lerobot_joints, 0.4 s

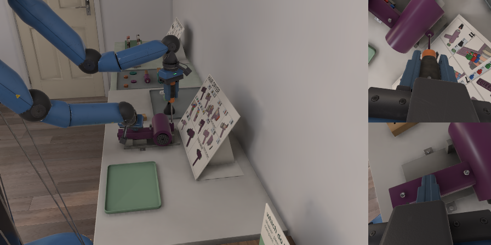R joints -41 27 47 44 -50 -70, 454 272 88, 1 72 -70, 100 -1 0, 0. L joints 14 32 73 0 -106 119, 604 344 208, 0 1 -100, 73 68 0, 30. Torso joints 843. Base. Camera 711 -944 802, -3 87 -49, 100 4 1
{"right_j1.pos": -41.4, "right_j2.pos": 27.3, "right_j3.pos": 47.5, "right_j4.pos": 44.3, "right_j5.pos": -49.6, "right_j6.pos": -69.9, "right_grip.pos": 0, "left_j1.pos": 13.6, "left_j2.pos": 32.2, "left_j3.pos": 73.5, "left_j4.pos": -0.4, "left_j5.pos": -105.7, "left_j6.pos": 119.4, "left_grip.pos": 32, "t1.pos": 843.0, "forward.pos": 0.0, "left.pos": 0.0, "turn_left.pos": 0.0}

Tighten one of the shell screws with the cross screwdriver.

{"right_j1.pos": -41.5, "right_j2.pos": 28.0, "right_j3.pos": 45.3, "right_j4.pos": 44.3, "right_j5.pos": -49.0, "right_j6.pos": -70.4, "right_grip.pos": 0, "left_j1.pos": 13.8, "left_j2.pos": 32.3, "left_j3.pos": 72.6, "left_j4.pos": -0.2, "left_j5.pos": -104.7, "left_j6.pos": 83.1, "left_grip.pos": 0, "t1.pos": 842.5, "forward.pos": 0.1, "left.pos": -0.1, "turn_left.pos": 0.0}
